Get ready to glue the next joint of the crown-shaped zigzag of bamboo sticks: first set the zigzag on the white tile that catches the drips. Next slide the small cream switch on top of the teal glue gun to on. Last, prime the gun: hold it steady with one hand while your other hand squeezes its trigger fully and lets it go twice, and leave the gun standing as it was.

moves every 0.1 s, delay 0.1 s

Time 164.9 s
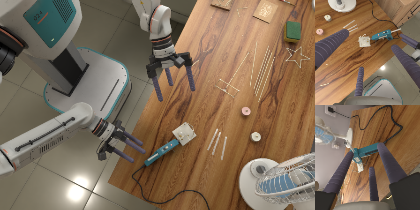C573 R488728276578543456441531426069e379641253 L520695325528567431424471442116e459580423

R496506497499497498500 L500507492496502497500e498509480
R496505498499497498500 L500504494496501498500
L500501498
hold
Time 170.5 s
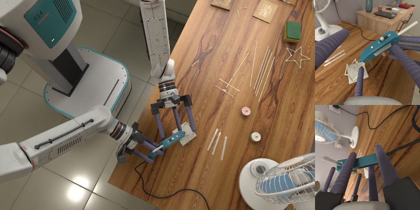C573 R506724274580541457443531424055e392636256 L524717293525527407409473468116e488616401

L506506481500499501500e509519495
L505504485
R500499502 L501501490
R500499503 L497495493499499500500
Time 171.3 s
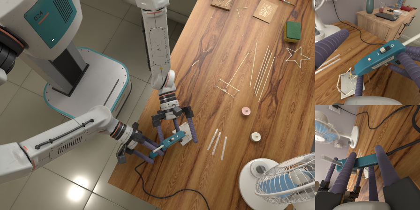C573 R506724274580541457443531424055e392636256 L525718282527527407411470466116e490623398

R501510512500496504500 L491480486492498506500
R501510513 L492480486
R501510514500495505500
hold
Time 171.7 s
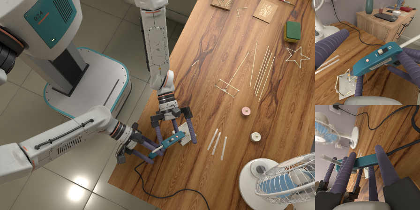C573 R505724274580541456443531424055e392636256 L524717281526527407411470466116e489622398

L494482487491497507500
hold
hold
R502507510500496503500 L497489492494498505500
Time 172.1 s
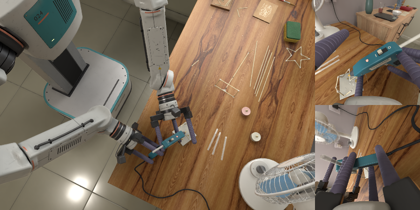C573 R505724274580541457443531424055e392636256 L524717281526527407411471466116e489621398

R502504507500498502500 L500495498496499503500
R501502504500499501500 L502500501497499502500
R501499502500500500500 L504503504498499502500
L504504505499499502500
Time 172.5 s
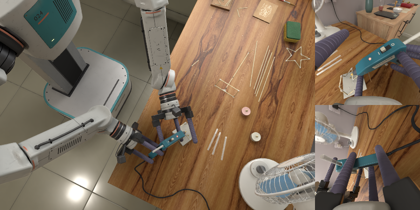C573 R505724274580541457443531424055e392636256 L526719283526528408409475467116e489622398

R501498502 L503503505
L501500503
L497496499498500502500
R499500503500499500500 L493491495497499503500
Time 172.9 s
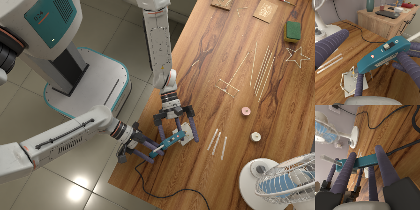C573 R506724274580541457443531424055e393636256 L527720283526528408410473466116e490623398

R500502505500498501500 L492488493496499503500
R500505507500497502500 L491484490495499504500
R500508509500496503500 L491481487494498505500
R500509511499496504500 L492480487493498505500
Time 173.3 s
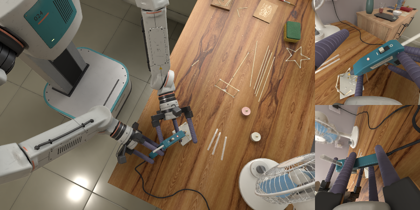C573 R506724274581541457443532424055e392636256 L525718282527527407411470466116e490622398

R500510513499496505500 L492480487492498505500
R501511513 L494480487
L494481487492498506500
hold
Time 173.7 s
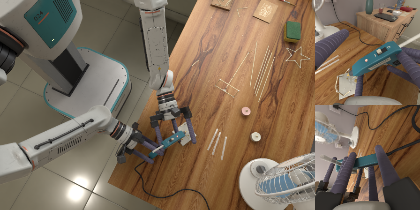C573 R505723274580541457443531424055e392636256 L524717281527527407411471466116e489621398

R501511513500495505500
hold
hold
R501508510500496503500 L498489493494498505500
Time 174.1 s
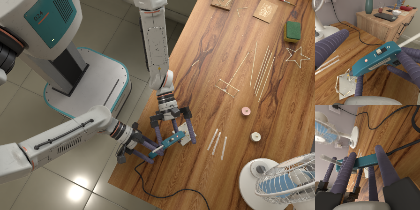C573 R505724274580541457443531424055e392636256 L524717281527527407410471466116e489621398

R501505507500498502500 L501495498496499503500
R501502504499499501500 L503499501497499502500
R501500501499500500500 L505503504498499502500
R500499501 L503502505
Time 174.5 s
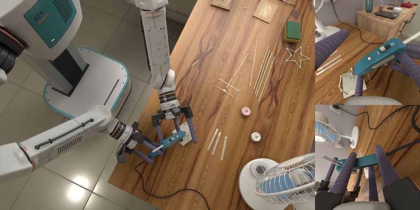C573 R506724274580541457443531424055e392637256 L525719283526528408409475466116e489622398

L500500507498499503500
L498497515
R499499501 L496494523
R497502498 L493491532
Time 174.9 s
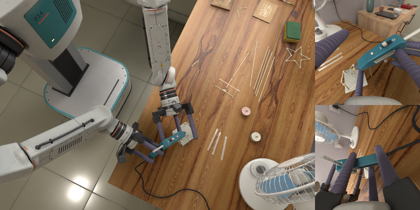C573 R506724274580541457443531424055e393636256 L526719286527527408410472466116e491621400

R493506494 L490489538
R488512489 L488488539
R485517485500499499500 L489488535
R487519487 L492491526
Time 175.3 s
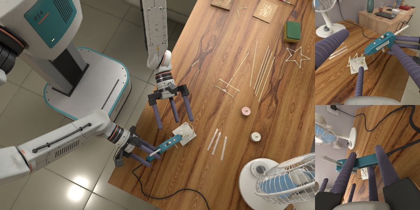C573 R502728270580541457443531424055e389639255 L521714303527527408410472466116e491612408

R491519491500499500500 L495495517
R499516499 L498497509
R505512504
R506506505
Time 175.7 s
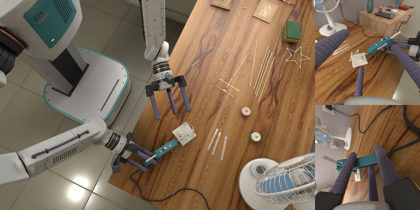C573 R500737267581541458444531423055e386645253 L520712309527527408410472466116e490608413

R503502504500500500510
R501500502500500500509
hold
hold
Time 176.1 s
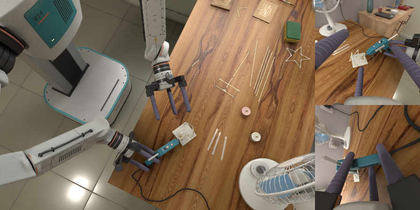C573 R502738268581541458444531423064e391646254 L520712309527527408410472466116e490608413

hold
hold
hold
hold
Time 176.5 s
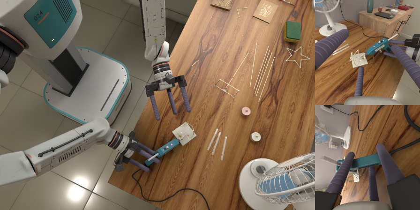C573 R502738268581541458444531423064e391646254 L520713309527527408410472466116e490608413

R498498501 L500499502
hold
hold
hold
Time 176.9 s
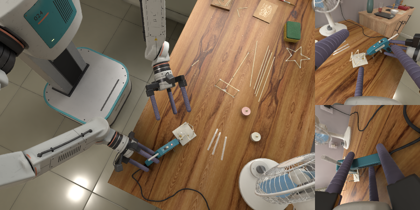C573 R501738268581541458444531423064e390646254 L520713309527527408410472466116e491608413

R496497503
R490495505e496496500
R479490511
R470485518
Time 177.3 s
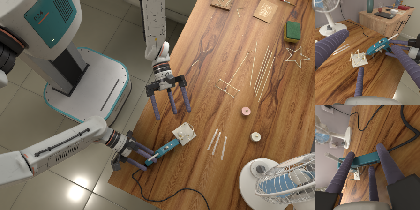C573 R498737269581541458444531423064e389645254 L520713309526527408410472466116e491608413

R464484526
R464486531
R472490527
R483494520
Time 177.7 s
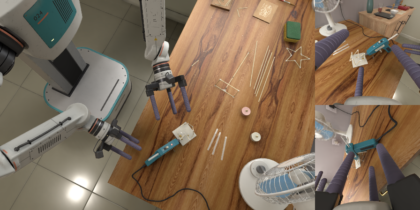C573 R483731281581541458444531423064e378645252 L520712309526527407410472466116e491608413

R492497511
hold
hold
hold
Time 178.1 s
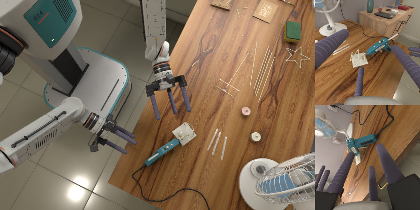C573 R480730284581541458444531423064e377645252 L520713309527527408410472466116e491608413

hold
hold
hold
hold
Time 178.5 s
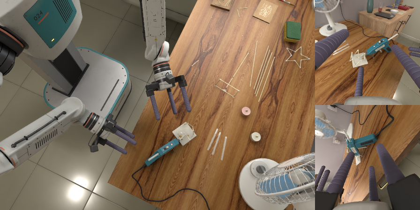C573 R480730284581541458444531423064e377645252 L520713309527527408410472466116e491608413

hold
hold
hold
hold
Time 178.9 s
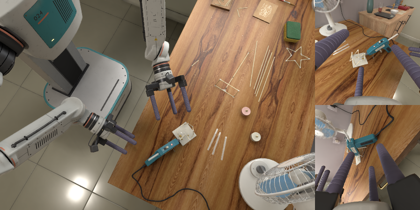C573 R480730284581541458444531423064e377645252 L520713309527527408410472466116e491608413

hold
hold
hold
hold
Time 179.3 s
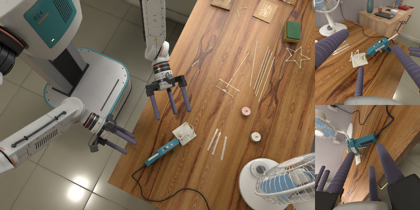C573 R480730284581541458444531423064e377645252 L520713309527527408410472466116e491608413

done
